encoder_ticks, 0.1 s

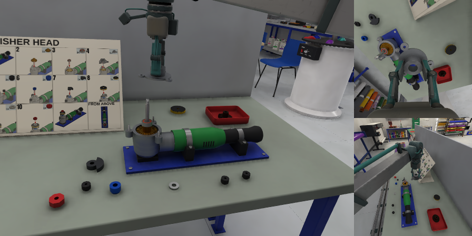R joints 45 98 247 247 0 -98 -23, 719 -668 227, 0 0 -100, -37 -93 0, 41. Torso joints 687. Base. Camera 846 -5 403, -25 -86 -44, -97 25 7
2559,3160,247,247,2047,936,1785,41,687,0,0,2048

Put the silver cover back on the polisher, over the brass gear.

2515,3165,235,235,2049,930,1829,37,687,0,0,2048
